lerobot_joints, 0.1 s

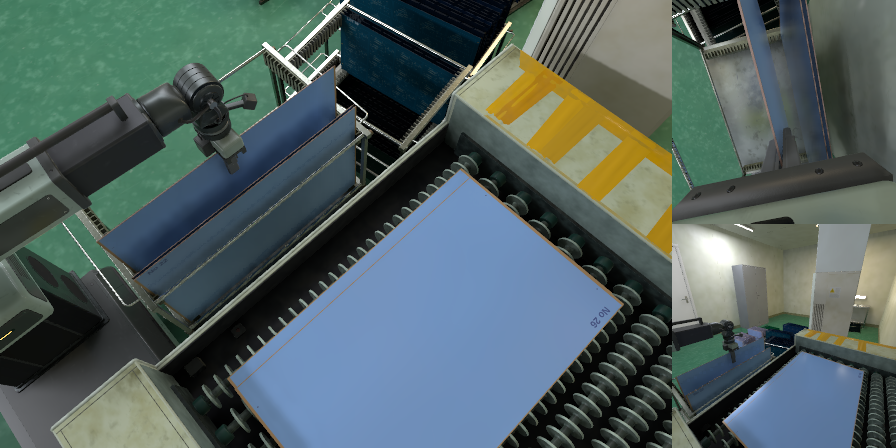R joints -86 131 0 -90 -4, 91 650 819, 0 0 -100, 100 0 0, 2. Torso joints 575. Camera 663 463 1737, -31 26 -91, 68 73 -2
{"j1.pos": -86.4, "j2.pos": 131.3, "j3.pos": 0.1, "j4.pos": -90.2, "j5.pos": -3.6, "grip.pos": 1, "t1.pos": 575.4}

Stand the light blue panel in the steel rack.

{"j1.pos": -86.4, "j2.pos": 131.9, "j3.pos": 0.1, "j4.pos": -90.2, "j5.pos": -3.6, "grip.pos": 3, "t1.pos": 547.4}
